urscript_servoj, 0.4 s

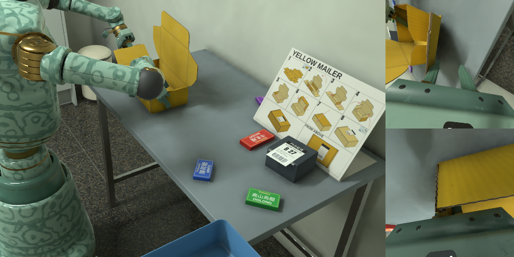R joints 90 35 -104 109 66 -77 108, 544 -113 27, 48 9 -87, -6 100 7, 9. L joints 84 60 -92 84 147 -63 24, 546 264 61, 11 -70 -70, -3 70 -71, 45. Torso joints 254. Base. Camera -31 -1387 864, 40 73 -56, 89 -46 3
servoj([1.5776, 0.6025, -1.8114, 1.9052, 1.1543, -1.3479, 1.8859]) # right
rq_move(235) # right
servoj([1.4638, 1.0547, -1.6001, 1.4656, 2.5689, -1.0979, 0.4129]) # left
rq_move(151) # left
set_torso([0.254])
set_base([0.000, 0.000, 0.0000])

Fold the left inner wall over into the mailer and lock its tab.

servoj([1.5856, 0.5559, -1.8316, 1.8929, 1.1633, -1.4367, 1.9282]) # right
rq_move(254) # right
servoj([1.5750, 1.0270, -1.6049, 1.5978, 2.4777, -1.0707, 0.6323]) # left
set_base([0.000, 0.000, -0.0001])
